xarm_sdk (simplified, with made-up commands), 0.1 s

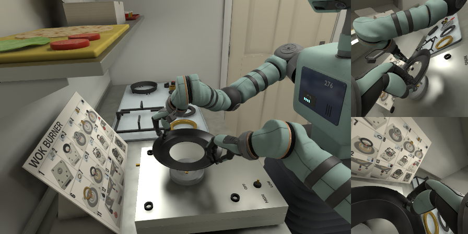R 597 -11 155, 0 0 -100, 71 -70 0, 0, tips 12 35 103, 15 45 104, 6 45 104. L 461 127 152, 25 -25 -94, -66 66 -35, 0, tips 14 -34 103, 19 -44 104, 5 -45 104. Base. Camera 604 585 537, -8 -88 -47, -99 11 -4
right.set_servo_cartesian([597.4, -11.1, 155.2, -179.9, 0.1, 45.2])
right.set_gripper_position(0)
right.move_thumb(12.4, 34.7, 102.5)
right.move_index(14.7, 45.2, 103.9)
right.move_middle(5.5, 45.3, 103.9)
left.set_servo_cartesian([460.6, 126.5, 152.2, -159.6, -0.1, -134.9])
left.set_gripper_position(0)
left.move_thumb(13.5, -33.9, 103.1)
left.move_index(19.1, -43.8, 104.3)
left.move_middle(5.3, -45.3, 104.0)
base.move(0.0, 0.0, 0.0)

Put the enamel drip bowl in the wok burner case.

right.set_servo_cartesian([598.1, -13.1, 155.2, -180.2, 0.1, 45.1])
right.move_thumb(18.0, 57.7, 90.5)
right.move_index(16.7, 31.2, 96.9)
right.move_middle(3.7, 31.4, 94.9)
left.set_servo_cartesian([460.7, 125.1, 152.4, -160.0, -0.1, -134.9])
left.move_thumb(16.4, -60.2, 88.8)
left.move_index(16.4, -30.3, 97.4)
left.move_middle(4.3, -34.3, 98.2)
base.move(3.6, 23.5, -0.7)
